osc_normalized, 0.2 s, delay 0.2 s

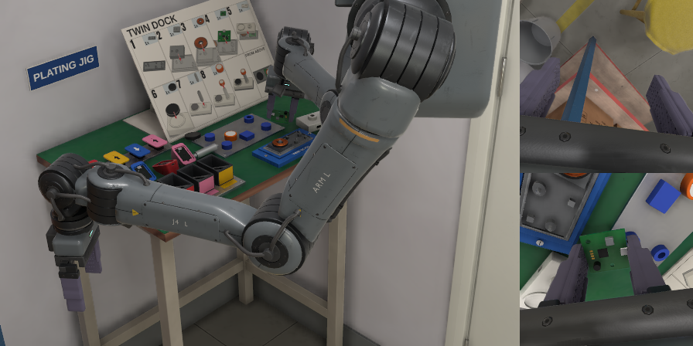R 260 -638 886, 17 -20 -97, 98 1 17, 44. L 540 103 919, 0 0 -100, 0 100 0, 94. Base. Camera 111 1174 1783, 10 -86 -51, -99 -10 -3

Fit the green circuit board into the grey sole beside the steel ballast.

[-0.074, 0.081, -0.005, 0.132, 0.049, -0.325, 0.28, 0.000, 0.000, 0.000, 0.000, 0.000, 0.000, -1.00, 0.000, 0.000, 0.000]
